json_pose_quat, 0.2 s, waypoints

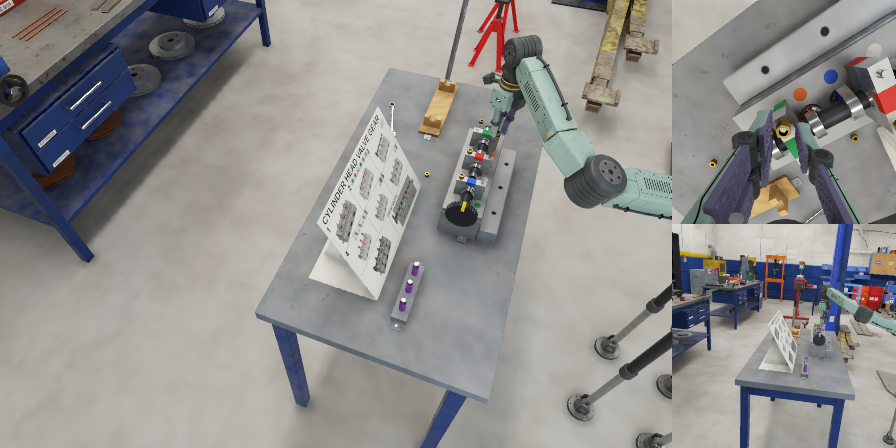R 770 33 179, 0 0 -100, 29 96 0, 22. Base. Camera 499 1117 1107, 38 -47 -80, -80 -60 -3
{"arm": {"position": [0.770, 0.033, 0.179], "rotation": [0.002, 0.145, 0.989, -0.001], "gripper": 0.022}, "base": [0.000, 0.000, 0.000]}

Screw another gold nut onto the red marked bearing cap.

{"arm": {"position": [0.771, 0.033, 0.194], "rotation": [0.004, 0.142, 0.990, 0.001], "gripper": 0.028}}
